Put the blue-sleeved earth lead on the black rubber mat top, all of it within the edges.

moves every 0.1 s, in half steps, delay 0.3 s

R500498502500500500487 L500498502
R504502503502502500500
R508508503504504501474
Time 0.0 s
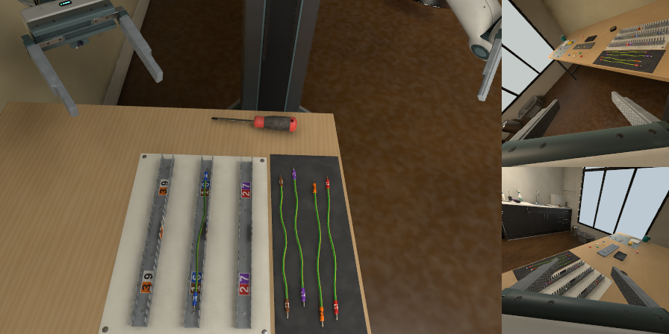C553 R455601360558533425421498438128e379620475 L628613376465552422429540558128e672645476

R515520505509508504500
R523532508515512505486
R533546510521518508500
R541558511527524509487
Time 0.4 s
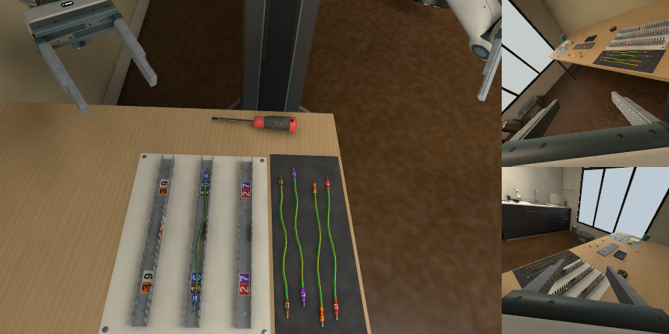C553 R456603360556535425420499440102e379619474 L628613376465553422429540559128e672645476

R545564512531526510500
R546568514533528510487
R546568516533528510500 L502498502
R546568516532528512486
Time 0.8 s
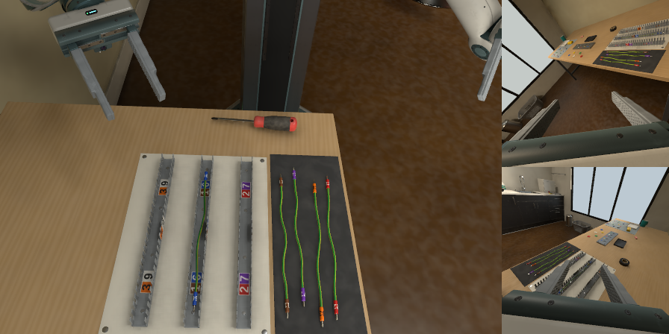C553 R462612361545548425414503450075e380618467 L628613376465553422429540559128e672645476

R546566516532528512500
R546566516534528512487
R547566519535528510500
R547566519535528510487e590532396
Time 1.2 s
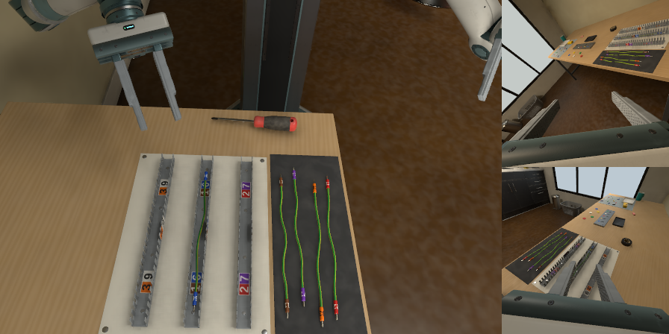C553 R470624363530564429406505465048e388624451 L628613376465553422429540559128e672645476

R549566521535528510500e579512400
R547564521532528512500e568490407
R545562520530526512500e558478415
R540554517528524511500e552478426
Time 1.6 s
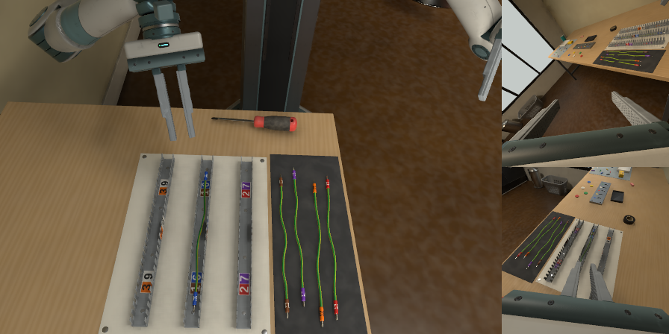C553 R478635366516578440402505482022e402629434 L628613376465553422429540559128e672645476

R532544516523518508500e543480445
R522532512517514505500e529484461
R513518508e516490479
R505508505e508494489
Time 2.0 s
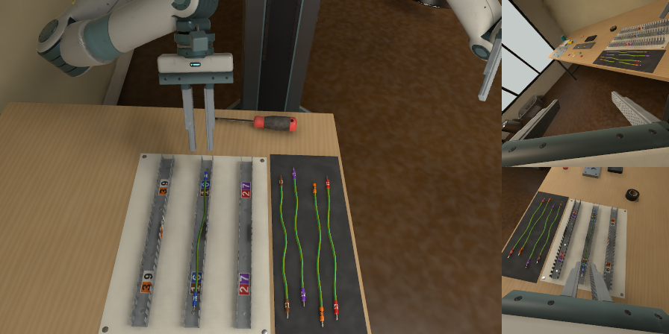C553 R485645369503588452400501496022e411626421 L629613376465553422429540559128e672645476

hold
R500500502
hold
hold
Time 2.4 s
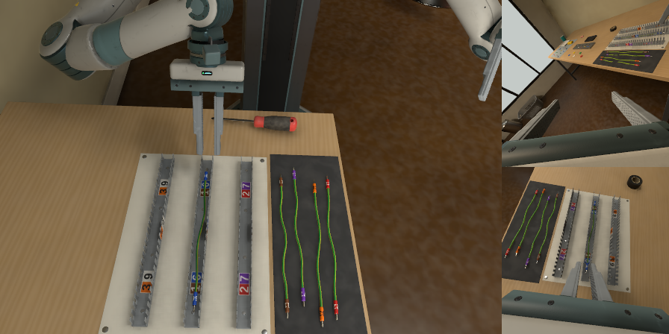C553 R486647370500590456400500500022e413624419 L629613376465552422429540559128e672645476

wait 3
R497496504
hold
hold
R500498502
hold
hold
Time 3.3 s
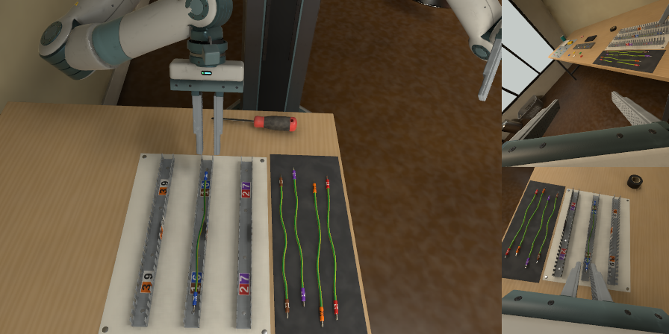C553 R486647370500590456400500500022e413624419 L629613376465552422429540559128e672645476

R501508492e497488495
R505516483e491478492
R508532469500502500500e488466490
R511542461e494476491
R509550463e498492498
R503552470
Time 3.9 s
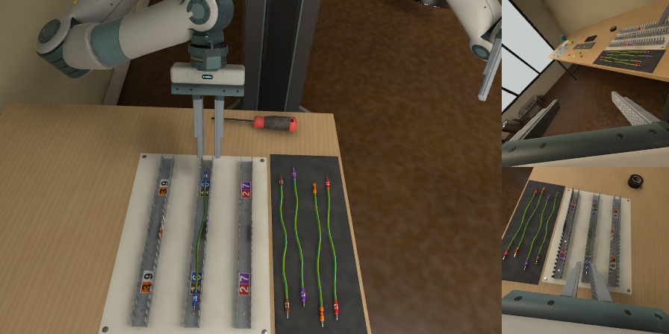C553 R487650367500590456400500500022e412622418 L629613376465552422429540559128e672645476

R502548480
R501542486
R499534494
R498524498
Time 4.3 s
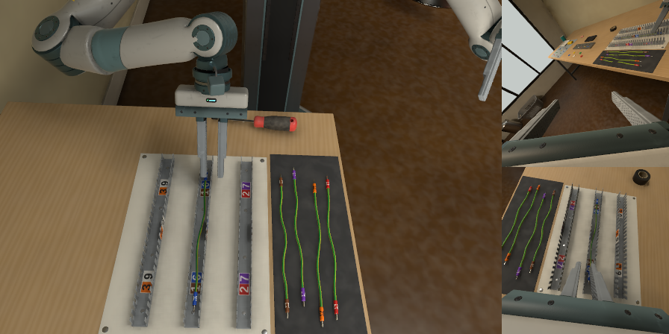C553 R488658361499590456400500501022e412621418 L629613376465552422429540559128e672645476

R500514500
hold
hold
hold
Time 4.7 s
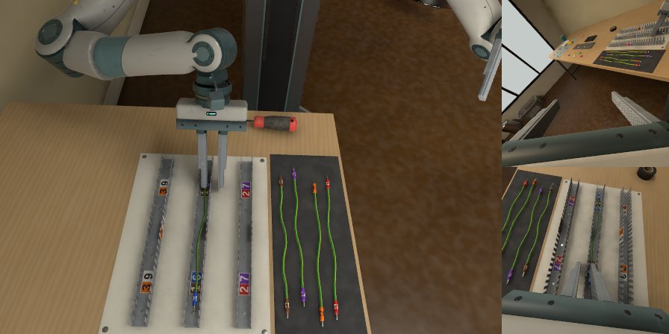C553 R488663360500590456400500500022e411623419 L629613376465552422429540559128e672645476

R499500504
R499500514
R499502528
R500502547
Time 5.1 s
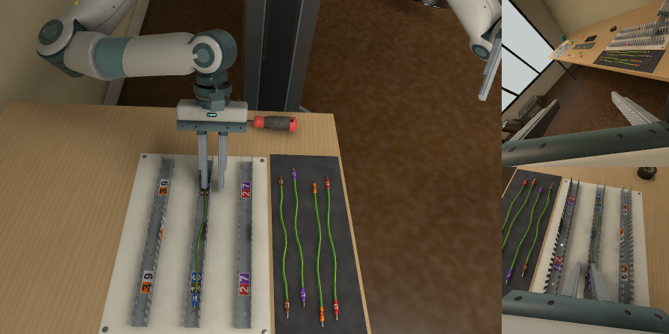C553 R488663360500590456400500500022e412623419 L629613376465552422429540559128e672645476

R499502563
R499502571
R499502573
R500502565
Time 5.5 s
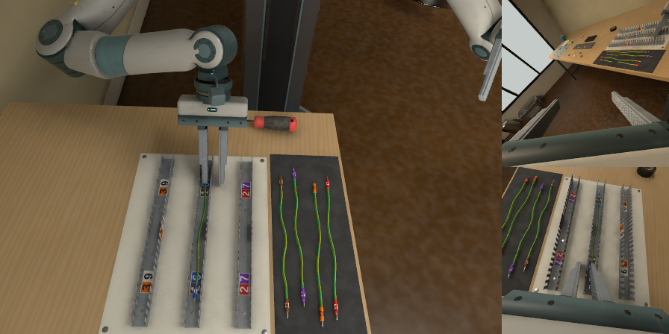C553 R488663366500589455400500500022e410624421 L629613376465552422429540559128e672645476

R500500555e491494504
R499492536e491478492
R500484524e490470486
R498480524e492474488
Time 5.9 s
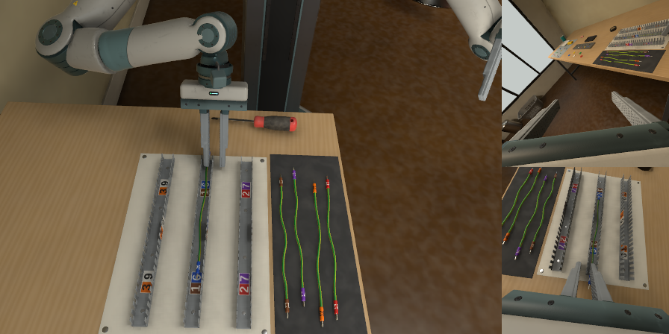C553 R488663376500589455400500500022e409626424 L629613376465552422429540559128e672645476

R497484530e489472492
R486492530e478466500
R476502522
R474510511
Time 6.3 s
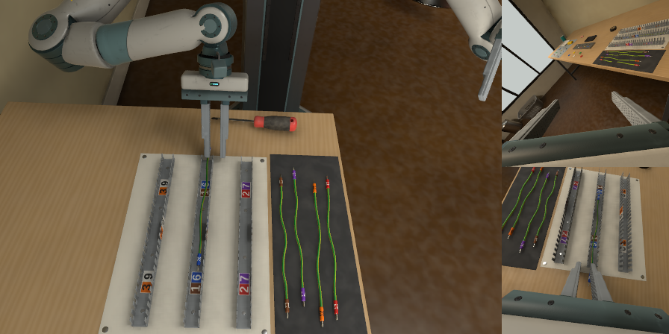C553 R488661381500590456400500500022e407621422 L629613376465553422429540559128e672645476

R481518507
R489520502
R496516501
hold
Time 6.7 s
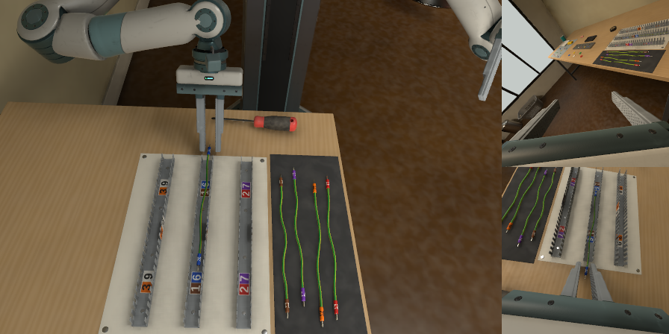C553 R485662383500590456400500500022e403618424 L628613376465552422429540559128e672645476

R500504502
hold
R500500502
hold
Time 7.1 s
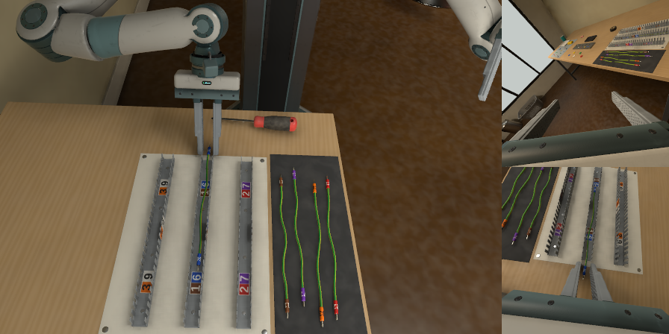C553 R484664383500590456400500500022e402619425 L629613376465552422429540559128e672645476

hold
R500498502500500500497
hold
R500498502500500500497
hold
R500498502500500500497
